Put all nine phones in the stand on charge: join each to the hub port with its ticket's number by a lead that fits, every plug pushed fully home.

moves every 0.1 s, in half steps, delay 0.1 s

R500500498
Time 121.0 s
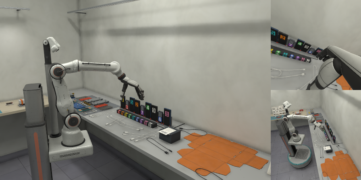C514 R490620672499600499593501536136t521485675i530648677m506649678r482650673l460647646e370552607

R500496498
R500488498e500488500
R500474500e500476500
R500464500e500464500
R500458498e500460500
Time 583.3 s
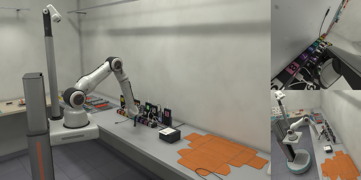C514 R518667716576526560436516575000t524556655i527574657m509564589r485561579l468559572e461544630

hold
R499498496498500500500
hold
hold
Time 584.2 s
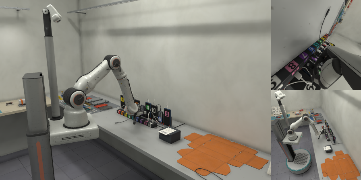C514 R519667717578529556438522575000t524556655i527574657m509564589r485561579l468559572e458541631

R510500496498512500500
hold
hold
hold
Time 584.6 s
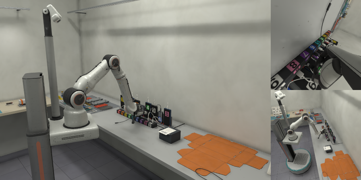C514 R521667716582531549444523579000t524556655i527574657m509564589r485561579l468559572e457541632

R500498498
R500500498
R498502498
R498502498
R498502498502500500500
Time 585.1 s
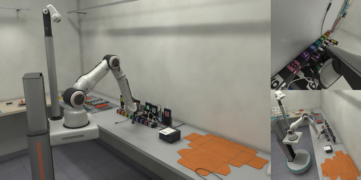C514 R521668716582530549444523579000t524556655i527574657m509564589r485561579l468559572e457541632

hold
R499502496
hold
R500502498
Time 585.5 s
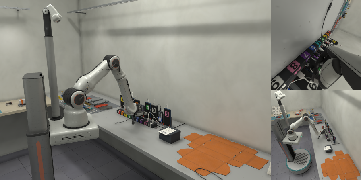C514 R521668716582530549444522580000t524556655i527574657m509564589r485561579l468559572e457542632

R500502498
hold
R500500498
R500502498
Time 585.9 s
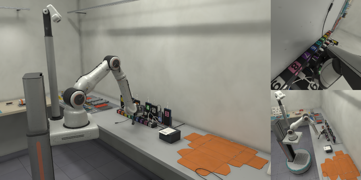C514 R521669716582530549444522580000t524556655i527574657m509564589r485561579l468559572e458542633

hold
R500498498
R497498496
hold
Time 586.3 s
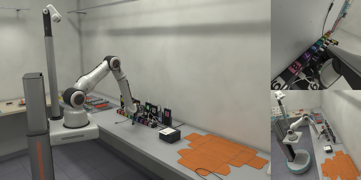C514 R521670717582530549444522580000t524556655i527574657m509564589r485561579l468559572e458543633

hold
R500498498
hold
R497498496
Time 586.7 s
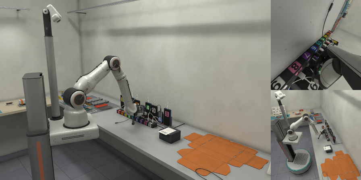C514 R521670716582530549444522580000t524556655i527574657m509564589r485561579l468559572e458542633

R493494497502500500500
R488492500506498499500
R486490502508496497500
R488492502506496497500
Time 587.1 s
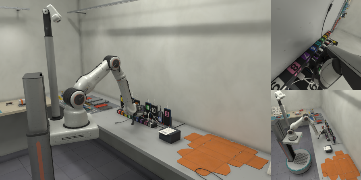C514 R520669717581529550443521580000t524556655i527574657m509564589r485561579l468559572e458542633

R495496505
R499502504
R501506504
R501506504
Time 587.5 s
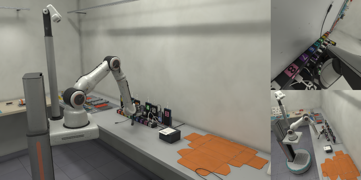C514 R518669718581527552442520579000t524556655i527574657m509564589r485561579l468559572e458543633

R500504502
R500502502
R500500502
R500500500502500500500
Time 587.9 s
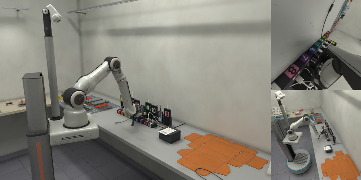C514 R519669719581527553442520579000t524556655i527574657m509564589r485561579l468559572e458545634

R497502494507496495500
R496504488515494490500
R496506485518492487500
R496506485519492489500
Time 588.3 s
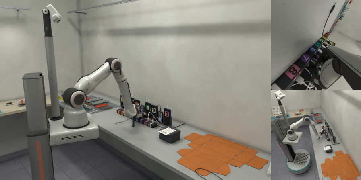C514 R518670718580522556440517578000t524556655i527574657m509564589r485561579l468559572e461547634

R500502486515496506500
R506500485513498520500
R508500485513500528500
R506500487511502529500
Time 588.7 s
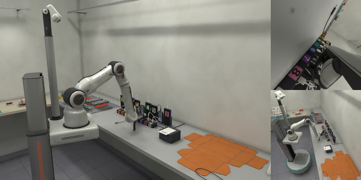C514 R518669717577517561437506578000t523556655i527574657m509564589r485561579l468559572e465552633

R502502489507500519500
hold
hold
hold
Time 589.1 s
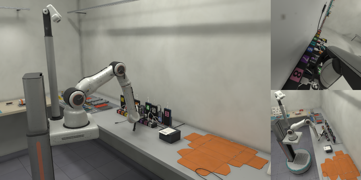C514 R519669715574524562437493578000t523556655i527574657m509564589r485561579l468559572e467553630

R499506494500488500500
R501506494500480500500
R499508496500504500500
R496508501500534502500
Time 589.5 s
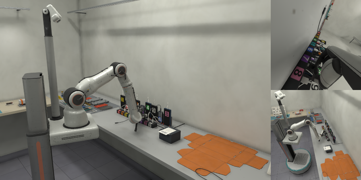C514 R519669716570524568432493573000t523557655i527574657m509564589r485561579l468559572e469554628

R492510499498530500500
R495510493498500500500
R498510490500484500500
hold
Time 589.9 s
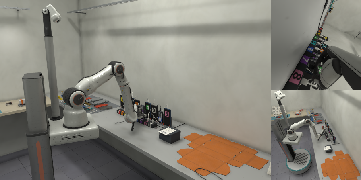C514 R520670716578524558442494581000t523557655i527574657m509564589r485561579l468559572e466553632

hold
R497510494498500502500
hold
hold
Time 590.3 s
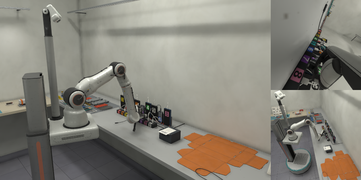C514 R520670716575524562438493578000t523557655i527574657m509564589r485561579l468559572e467554631

R493512491495502497500
R490514489491504493500
R488520490
R488524490496504501500
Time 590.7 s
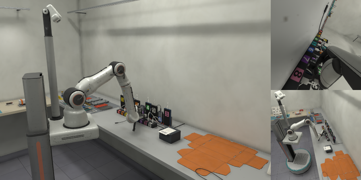C514 R519670715576523561438497579000t523557655i527574657m509564589r485561579l468559572e466552631

R492528489
R495526493
R495526493498502502500
hold
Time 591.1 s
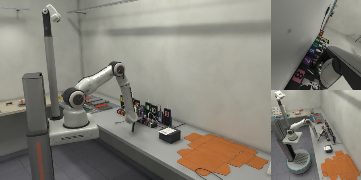C514 R518671714577523559439498579000t522557655i527574657m509564589r485561579l468559572e466553632

R495518495
R495512495
R497504494
R497498494
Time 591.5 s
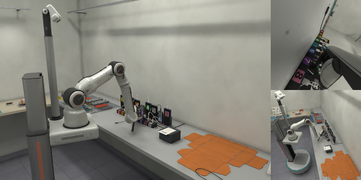C514 R518671714577524559440498580000t522557655i527574657m509564589r485561579l468559572e466553632

R497498494
R497498494
hold
hold
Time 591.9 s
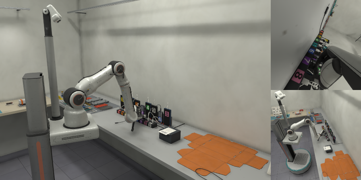C514 R518671714577525558440498580000t523557655i527575657m509564589r485561579l468559572e465552632

Rt502508496i501492495m500499501r500500501l500500501
Rt502502498i500499497m500498507r500498506l501499502
Rt501494499i499507499m500500509r500497512l501497506
R497498496t501492501i499510500m500499509r500499508l502497510
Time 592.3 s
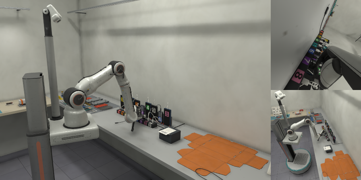C514 R518671714577525558440498580000t523557655i526575657m509563592r485560581l468559573e465552632

Rt501492501i499509501r500500503l501498508
Ri499504500m499500503r500500503l501499505
Rt500499500m499500503r500499504
Rm500500503r500500503
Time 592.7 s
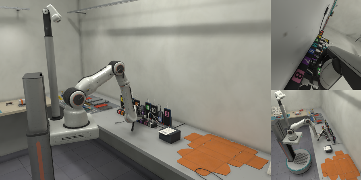C514 R518671714577525558440499580004t525549655i525585657m509562601r486558590l470555583e465552632

Rm500500503r500499502l500500501
R497496496m500500503
R493492493i500499500
R488490490
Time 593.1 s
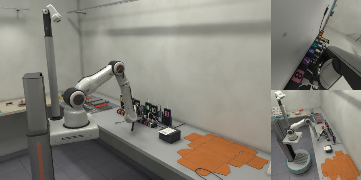C514 R517671714577525558440499580004t524548655i525586656m509562605r486557594l469555585e465551632

R479482483
R470466474
R463458471500500510500
R464460477494500527500
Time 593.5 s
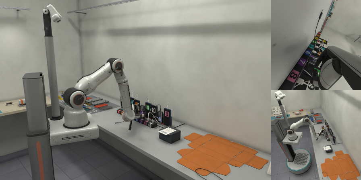C514 R512666710577526558440498580004t524549655i525585657m509562605r486557594l469555585e463546630

R467470485490500542500
R472480490489500548500
R475490496488498551500
R475496498484498551500
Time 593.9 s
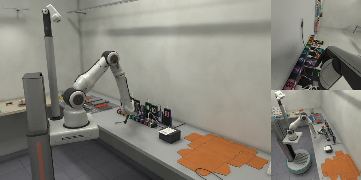C514 R505662707565551556443485581004t524549655i525585657m509562605r486557594l469555585e456534624

R473498498481498549500
R471498498481498546500
R469500499480498542500
R467502499478496540500
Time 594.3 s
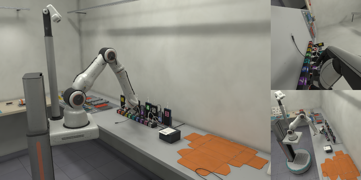C514 R497664707541578548448477582004t524549655i525585657m509562605r486557594l469555585e453528620

R467502499477494536500
R468502501477492532500
R466502501474490530500
R466504501472488527500
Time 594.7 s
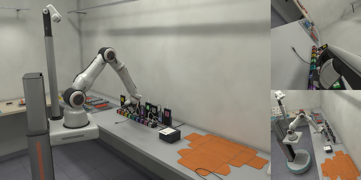C514 R489666706517592534450478584004t524549655i525585657m509562605r486557594l469555585e452528621

R466504501471484523500
R466504501469482519500
R470504501468482515500
R474504500471482509500
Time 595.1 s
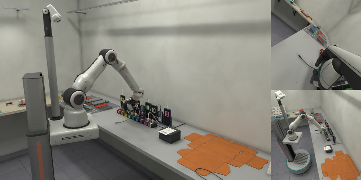C514 R481667706499599513443489581004t524549655i525585657m509562605r486557594l469555585e452531626

R480502499477486506500
R484500501484490502500
R492498499492494499500
R496498499496496501500
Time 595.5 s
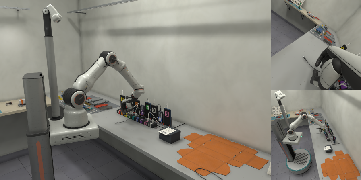C514 R477668706495600497435499576004t524549655i525585657m509562605r486557594l469555585e452535631

R498498498498498500500
hold
hold
hold
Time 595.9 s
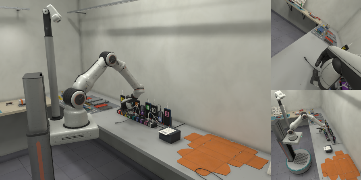C514 R477668705495600496434500575004t524549655i525585657m509562605r486557594l469555585e451535632

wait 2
R497482496
R496470499500502502500
R490476502499512504500
R480496503497522509500
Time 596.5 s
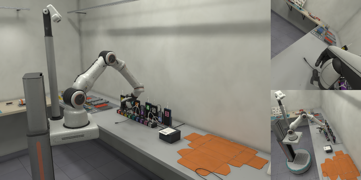C514 R477665705495600496435500576004t524549655i525585657m509562605r486557594l469555585e450534631

R468526505496530515500
R461550508495536517500
R457560509495538517500
R457558509494536515500
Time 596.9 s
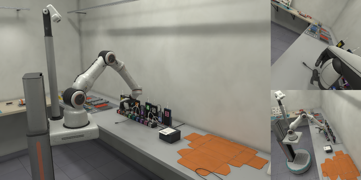C514 R470670707484599494452498588004t524549655i525585657m509562605r486557594l469555585e450534632

R460550506494530513500
R470538505495524509500
R482524503497516505500
R488514500498510502500
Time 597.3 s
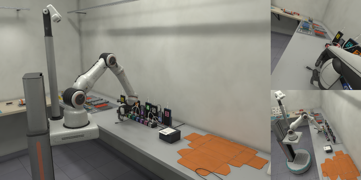C514 R462681709473596494474499597004t524549655i525585657m509562605r486557594l469555585e451538636

R492506501
R496502499500502500500
hold
Rm499500500
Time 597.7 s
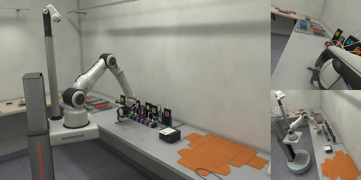C514 R460683710472596494479500598004t524549655i525585657m509562605r486557594l469555585e450539637

Ri501500500
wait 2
R498500498
R498504500500498500500i499500500m501500500
R500508500500496500500
